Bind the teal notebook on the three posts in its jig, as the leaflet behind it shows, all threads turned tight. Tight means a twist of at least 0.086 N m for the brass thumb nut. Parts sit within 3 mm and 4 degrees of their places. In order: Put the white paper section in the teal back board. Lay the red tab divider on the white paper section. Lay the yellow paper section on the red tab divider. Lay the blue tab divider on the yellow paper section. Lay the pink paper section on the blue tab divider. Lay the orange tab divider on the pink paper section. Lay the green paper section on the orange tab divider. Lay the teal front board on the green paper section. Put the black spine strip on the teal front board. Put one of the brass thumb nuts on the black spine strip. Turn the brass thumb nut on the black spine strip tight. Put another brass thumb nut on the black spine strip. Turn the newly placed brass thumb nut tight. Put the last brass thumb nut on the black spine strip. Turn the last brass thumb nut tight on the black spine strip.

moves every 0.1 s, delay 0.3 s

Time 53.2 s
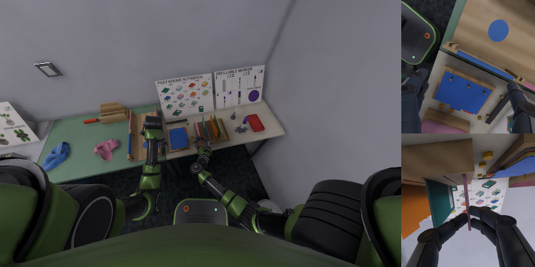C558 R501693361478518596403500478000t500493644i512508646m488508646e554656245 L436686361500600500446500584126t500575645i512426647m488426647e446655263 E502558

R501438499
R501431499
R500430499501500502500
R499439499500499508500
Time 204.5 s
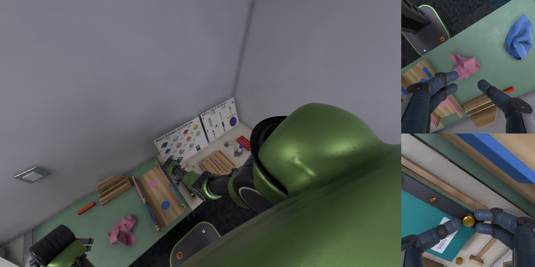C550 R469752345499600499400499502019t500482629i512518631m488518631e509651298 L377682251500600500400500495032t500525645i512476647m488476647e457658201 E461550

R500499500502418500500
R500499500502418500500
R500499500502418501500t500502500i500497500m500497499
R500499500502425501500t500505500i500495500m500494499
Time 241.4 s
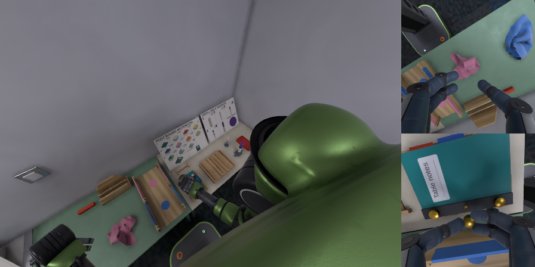C550 R476747331500600500552500415009t500486628i512512631m488513631e547658266 L376682252500600500400500495032t500525645i512476647m488476647e456658202 E461550

hold
hold
hold
R500500500
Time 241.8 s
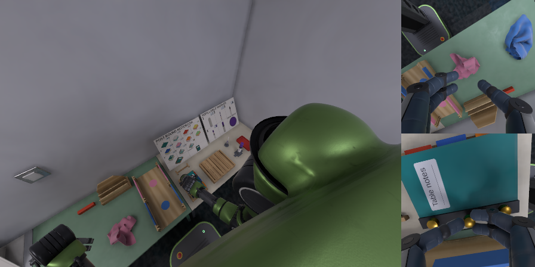C550 R478751333500600499552500415009t500486628i512512631m488513631e546658267 L376682252500600500400500495032t500525645i512476647m488476647e456658202 E461550

R500501500
R500502500
R501503500
R501503499
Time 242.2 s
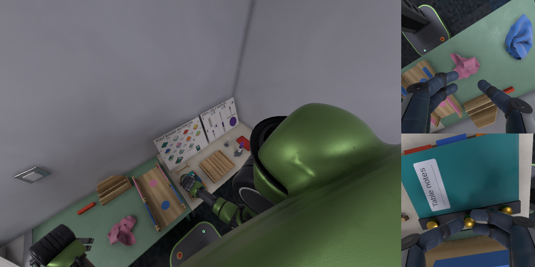C550 R477751333500600500552500415009t500486628i512512631m488513631e546658267 L376682252500600500400500495032t500525645i512476647m488476647e456658202 E461550

hold
hold
hold
R501500499500515500500t500503499i500497498m500497499
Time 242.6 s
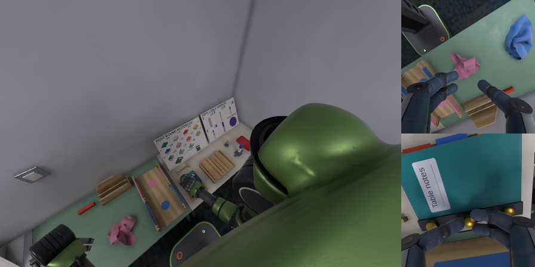C550 R477752333500600499552500415009t500486629i512512631m488513631e545658268 L376682252500600500400500495032t500525645i512476647m488476647e456658202 E461550

R501500499500530500500t500504498i500496497m500496498
R500500499501543500500
R500500500501555500500
R500500500501567500500i500497498m500497499
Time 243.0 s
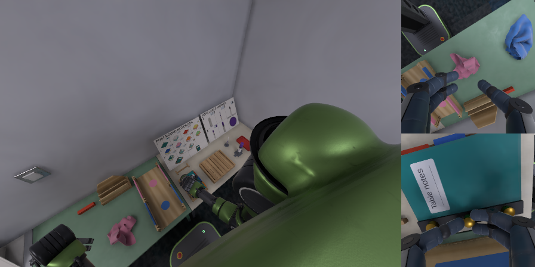C550 R477752333500600499543499410009t500486629i512511630m488512630e545658268 L376682252500600500400500495032t500525645i512476647m488476647e456658202 E461550

R501499500501576500500t500505498
R501499500501581499500
R501499500501582499500
R500499500500582498500
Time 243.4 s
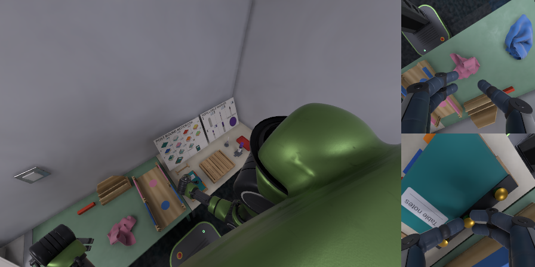C550 R478752333499600499479499402009t500486629i512511630m488512630e539659273 L376682252500600500400500495032t500525645i512476647m488476647e456658202 E461550

R500499500500582499500
R500499500499583499500
R500499500499583499500
R500499500499583499500
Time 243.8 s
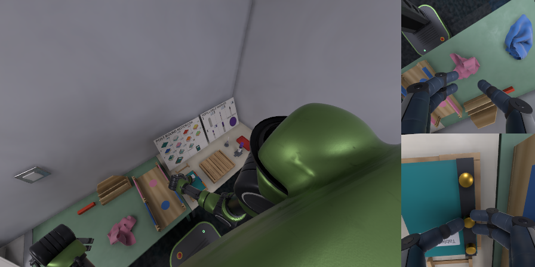C550 R478752333499600500411499455009t500486629i512511630m488512630e527658282 L377682252500600500400500495032t500525645i512476647m488476647e456658202 E461550

R500499500499582499500
R500499500498582499500
R500499500498582500500
R500499500498583500500
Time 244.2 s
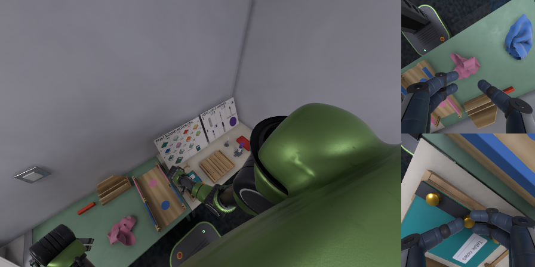C550 R478752333499600501409498541009t500486629i512511630m488512631e520656289 L377682252500600500400500495032t500525645i512476647m488476647e456658202 E461550

R500499499499583500500
R500499499499583500500
R500499499499583501500
R500499500499583501500
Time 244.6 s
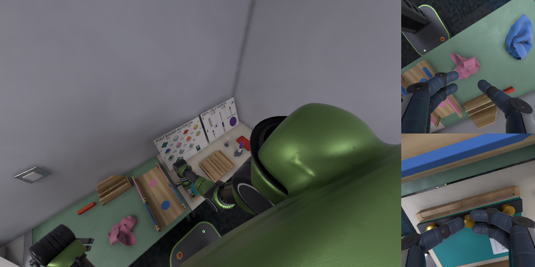C550 R478752333500600501474499597009t500486629i512511630m488512631e523656291 L377682251500600500400500495032t500525645i512476647m488476647e456658201 E461550

R501499500499583502500
R501499500499583502500
R501499500500583502500
R501499499500583501500
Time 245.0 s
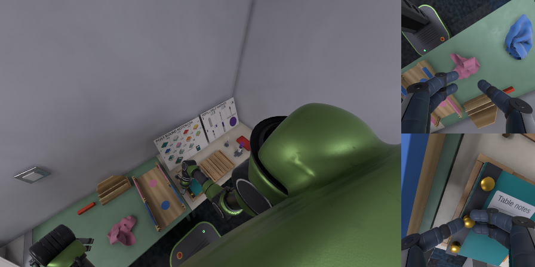C550 R477752333501600501559498581009t500486629i512511630m488513631e531658283 L377682251500600500400500495032t500525645i512476647m488476647e456658201 E461550

R500499499500576501500
R501499499500566502500
R500499499501557502500
R500499499501539502500t500503499i500498500m500498499
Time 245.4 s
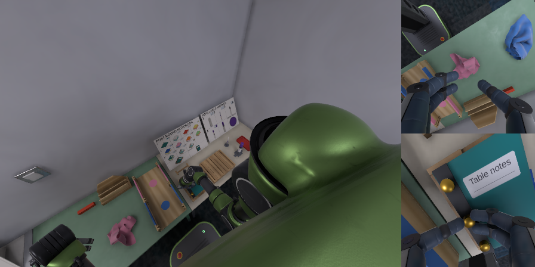C550 R478752333502600500600498506009t500486629i512511630m488513631e540659271 L377682252500600500400500495032t500525645i512476647m488476647e456658202 E461550

R500499499501509501500t500501500i500499500m500499500
R500499499501480501500t500499500i500501500m500501500
R500500499501459501500t500497500i500503500m500503500
R500500499501443501500t500496500i500504500m500504500
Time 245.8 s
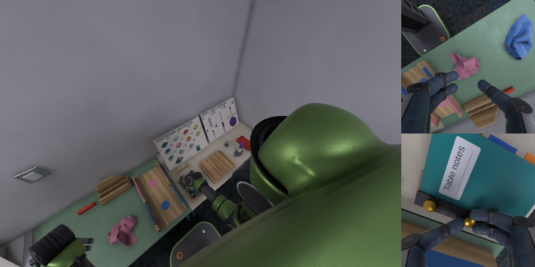C550 R477752333501600499591499459009t500486629i512512630m488513631e543658267 L377682252500600500400500495032t500525645i512476647m488476647e456658202 E461550

R499499499500431501500
R499498499500423501500
R499497500499419501500i500502500m500502500
R500497500499418501500
